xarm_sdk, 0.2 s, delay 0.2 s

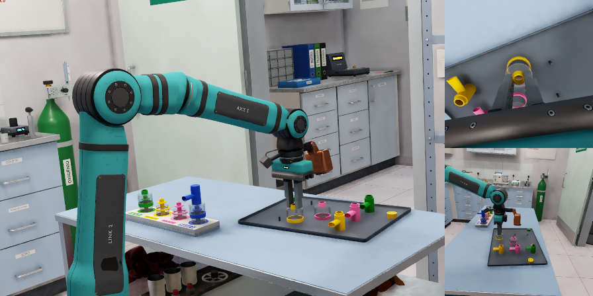R 668 -123 66, 0 0 -100, 9 100 0, 19. Camera -708 -1081 530, 74 65 -17, 64 -76 -8
arm.set_servo_cartesian([668.5, -123.0, 66.1, -179.9, 0.1, 174.7])
arm.set_gripper_position(148)

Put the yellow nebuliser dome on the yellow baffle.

arm.set_servo_cartesian([666.5, -33.1, 95.5, -179.8, 0.2, 174.7])
arm.set_gripper_position(112)
